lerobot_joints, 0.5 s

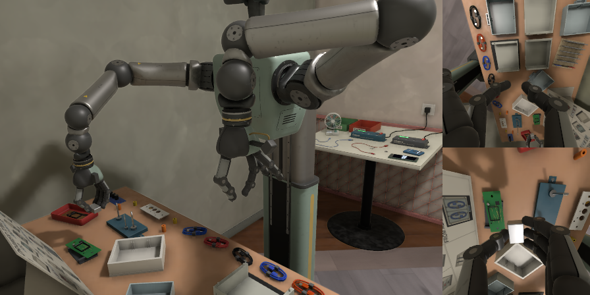R joints 99 30 -120 81 -71 11 -57, 583 -246 150, -4 -6 -100, -95 -30 6, 22, tips 0 -20 145, 23 19 146, 0 19 146, -23 19 146. L joints 144 59 -130 127 -82 24 -30, 412 325 345, 1 0 -100, 100 0 1, 18, tips 0 18 145, 23 -103 129, 0 -17 147, -23 -103 129. Torso joints 811. Base. Camera 808 811 645, -56 -77 -30, -80 60 -5
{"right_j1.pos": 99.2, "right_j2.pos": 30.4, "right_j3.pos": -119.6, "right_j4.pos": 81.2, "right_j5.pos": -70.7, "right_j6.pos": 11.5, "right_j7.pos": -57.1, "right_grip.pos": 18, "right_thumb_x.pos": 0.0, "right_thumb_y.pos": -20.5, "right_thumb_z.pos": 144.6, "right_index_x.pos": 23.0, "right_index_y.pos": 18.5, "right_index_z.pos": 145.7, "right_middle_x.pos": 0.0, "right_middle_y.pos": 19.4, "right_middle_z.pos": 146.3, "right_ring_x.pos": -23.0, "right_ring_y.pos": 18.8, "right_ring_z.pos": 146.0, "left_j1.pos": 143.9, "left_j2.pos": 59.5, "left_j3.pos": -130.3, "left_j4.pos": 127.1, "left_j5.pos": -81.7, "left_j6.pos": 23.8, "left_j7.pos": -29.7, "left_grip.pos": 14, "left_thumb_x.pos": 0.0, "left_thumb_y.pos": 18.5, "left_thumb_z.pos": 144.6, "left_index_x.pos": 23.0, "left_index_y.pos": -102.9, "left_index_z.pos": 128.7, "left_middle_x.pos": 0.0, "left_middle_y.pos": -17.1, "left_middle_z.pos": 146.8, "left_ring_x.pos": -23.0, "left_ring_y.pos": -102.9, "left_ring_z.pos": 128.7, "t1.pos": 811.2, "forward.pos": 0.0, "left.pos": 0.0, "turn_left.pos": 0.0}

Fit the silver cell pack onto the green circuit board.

{"right_j1.pos": 99.4, "right_j2.pos": 30.7, "right_j3.pos": -119.4, "right_j4.pos": 82.1, "right_j5.pos": -70.8, "right_j6.pos": 11.1, "right_j7.pos": -56.6, "right_grip.pos": 6, "right_thumb_x.pos": 0.0, "right_thumb_y.pos": -0.7, "right_thumb_z.pos": 136.2, "right_index_x.pos": 23.0, "right_index_y.pos": 6.7, "right_index_z.pos": 141.2, "right_middle_x.pos": 0.0, "right_middle_y.pos": 9.4, "right_middle_z.pos": 142.6, "right_ring_x.pos": -23.0, "right_ring_y.pos": 8.8, "right_ring_z.pos": 142.4, "left_j1.pos": 144.3, "left_j2.pos": 60.0, "left_j3.pos": -130.4, "left_j4.pos": 127.6, "left_j5.pos": -82.0, "left_j6.pos": 23.7, "left_j7.pos": -29.8, "left_grip.pos": 15, "left_thumb_x.pos": 0.0, "left_thumb_y.pos": 18.5, "left_thumb_z.pos": 144.5, "left_index_x.pos": 23.0, "left_index_y.pos": -102.5, "left_index_z.pos": 128.3, "left_middle_x.pos": 0.0, "left_middle_y.pos": -17.8, "left_middle_z.pos": 146.4, "left_ring_x.pos": -23.0, "left_ring_y.pos": -102.5, "left_ring_z.pos": 128.3, "t1.pos": 811.2, "forward.pos": -0.4, "left.pos": 0.3, "turn_left.pos": 0.4}
